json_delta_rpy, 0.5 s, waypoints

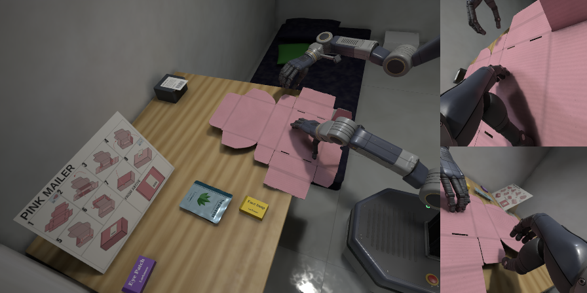R 653 -207 855, 30 51 -81, 41 70 59, 44, tips 15 17 125, 21 76 125, 4 76 125, -12 77 122, -28 79 110. L 533 27 787, 26 3 -96, -55 83 -12, 96, tips 15 27 115, 21 -119 116, 4 -119 117, -13 -120 114, -29 -116 93. Base. Camera 474 750 1613, 34 -56 -76, -91 -38 -14

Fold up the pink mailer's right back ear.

{"right": {"position": {"x": 11.2, "y": 17.9, "z": -46.0}, "rotation": {"roll": 0.1, "pitch": 0.1, "yaw": -2.5}, "thumb": {"thumb_x": -0.1, "thumb_y": 0.0, "thumb_z": 0.0}, "index": {"index_x": 0.0, "index_y": -0.2, "index_z": 0.0}, "middle": {"middle_x": 0.0, "middle_y": 0.5, "middle_z": 0.2}, "ring": {"ring_x": 0.0, "ring_y": 0.4, "ring_z": 0.0}, "little": {"little_x": 0.1, "little_y": -0.1, "little_z": 0.0}}, "left": {"position": {"x": 0.3, "y": 2.6, "z": -12.6}, "rotation": {"roll": -0.5, "pitch": 0.3, "yaw": 0.2}, "thumb": {"thumb_x": 0.9, "thumb_y": -6.5, "thumb_z": 3.7}, "index": {"index_x": -0.2, "index_y": 0.2, "index_z": 0.1}, "middle": {"middle_x": -1.0, "middle_y": 9.0, "middle_z": 3.9}, "ring": {"ring_x": 0.0, "ring_y": -0.2, "ring_z": -0.1}, "little": {"little_x": 0.5, "little_y": 0.1, "little_z": -0.6}}, "base": {"forward": -0.1, "left": 0.0, "turn_left": 0.0}}
